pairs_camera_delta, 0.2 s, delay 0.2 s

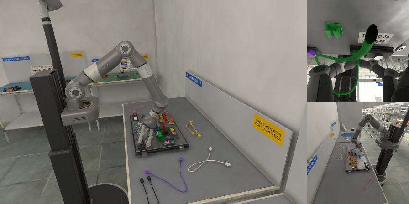R -96 235 1262, -53 83 15, 21 30 -93, 5, tips 0 -17 157, 30 126 155, 0 11 160, -30 126 156. Base. Camera 739, -6 -93 -36

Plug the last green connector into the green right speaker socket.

position x=+0 y=+4 z=+1 rotation rx=+0.0 ry=+0.0 rz=+0.0 grip=-5 thumb thumb_x=+0 thumb_y=+22 thumb_z=-15 index index_x=+0 index_y=+0 index_z=+0 middle middle_x=+0 middle_y=-34 middle_z=-27 ring ring_x=+0 ring_y=+0 ring_z=+0 | base forward=+0 left=+0 turn_left=+0.0
